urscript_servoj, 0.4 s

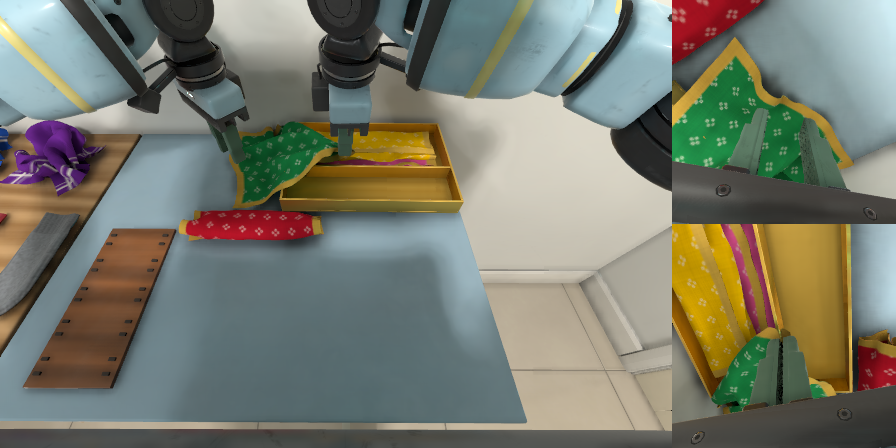R joints 133 11 -85 78 87 -93 -25, 599 -13 87, 13 1 -99, -99 -3 -13, 2. L joints 127 30 -81 80 88 -98 5, 620 177 62, 1 -1 -100, 71 70 0, 30. Torso joints 225. Base. Head 0 54. Camera 242 0 372, 58 0 -81, 0 -100 0
servoj([2.3231, 0.1904, -1.4839, 1.3622, 1.5172, -1.6284, -0.4355]) # right
rq_move(251) # right
servoj([2.2211, 0.5239, -1.4051, 1.4001, 1.5318, -1.7117, 0.0815]) # left
rq_move(185) # left
set_torso([0.225])
set_base([0.000, 0.000, 0.0000])
set_head([0.0020, 0.9478])

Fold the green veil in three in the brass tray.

rq_move(254) # right
servoj([2.2081, 0.5644, -1.3932, 1.5189, 1.5369, -1.7212, -0.0782]) # left
set_base([0.000, 0.000, 0.0001])
